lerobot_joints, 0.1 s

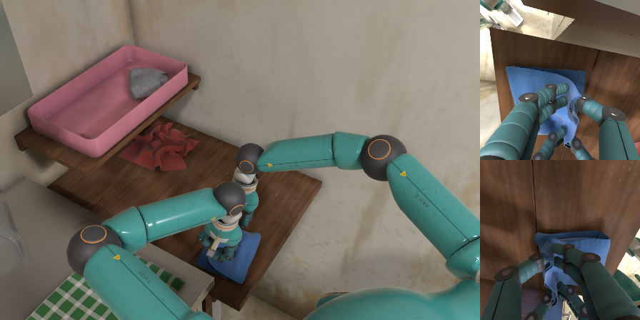R joints 117 19 -106 60 -57 59 4, 545 89 862, -2 18 -98, -64 -76 -13, 0, tips 0 -20 144, 12 -6 144, -12 -7 144. L joints 94 56 -79 110 -103 83 126, 475 145 861, 13 8 -99, 64 75 14, 0, tips 0 21 144, 12 5 144, -12 6 144. Torso joints 444. Base. Camera -221 311 1848, 70 -22 -68, -28 -96 2
{"right_j1.pos": 116.8, "right_j2.pos": 19.2, "right_j3.pos": -106.2, "right_j4.pos": 59.7, "right_j5.pos": -56.7, "right_j6.pos": 59.5, "right_j7.pos": 3.7, "right_grip.pos": 0, "right_thumb_x.pos": 0.0, "right_thumb_y.pos": -20.1, "right_thumb_z.pos": 143.9, "right_index_x.pos": 11.5, "right_index_y.pos": -5.7, "right_index_z.pos": 143.9, "right_middle_x.pos": -11.5, "right_middle_y.pos": -6.5, "right_middle_z.pos": 143.6, "left_j1.pos": 94.0, "left_j2.pos": 56.2, "left_j3.pos": -79.0, "left_j4.pos": 110.4, "left_j5.pos": -102.5, "left_j6.pos": 82.7, "left_j7.pos": 125.6, "left_grip.pos": 0, "left_thumb_x.pos": 0.0, "left_thumb_y.pos": 21.2, "left_thumb_z.pos": 143.9, "left_index_x.pos": 11.5, "left_index_y.pos": 5.1, "left_index_z.pos": 143.9, "left_middle_x.pos": -11.5, "left_middle_y.pos": 5.5, "left_middle_z.pos": 143.8, "t1.pos": 444.2, "forward.pos": 0.0, "left.pos": 0.0, "turn_left.pos": 0.0}

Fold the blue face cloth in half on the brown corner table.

{"right_j1.pos": 115.6, "right_j2.pos": 17.0, "right_j3.pos": -105.9, "right_j4.pos": 55.6, "right_j5.pos": -56.5, "right_j6.pos": 60.3, "right_j7.pos": 2.2, "right_grip.pos": 0, "right_thumb_x.pos": 0.0, "right_thumb_y.pos": -10.0, "right_thumb_z.pos": 140.1, "right_index_x.pos": 11.5, "right_index_y.pos": -11.4, "right_index_z.pos": 140.9, "right_middle_x.pos": -11.5, "right_middle_y.pos": -11.6, "right_middle_z.pos": 141.0, "left_j1.pos": 93.2, "left_j2.pos": 56.5, "left_j3.pos": -79.3, "left_j4.pos": 109.1, "left_j5.pos": -103.2, "left_j6.pos": 81.8, "left_j7.pos": 124.2, "left_grip.pos": 0, "left_thumb_x.pos": 0.0, "left_thumb_y.pos": 12.7, "left_thumb_z.pos": 140.6, "left_index_x.pos": 11.5, "left_index_y.pos": 10.9, "left_index_z.pos": 140.1, "left_middle_x.pos": -11.5, "left_middle_y.pos": 11.6, "left_middle_z.pos": 140.1, "t1.pos": 444.3, "forward.pos": 0.0, "left.pos": 0.0, "turn_left.pos": 0.0}
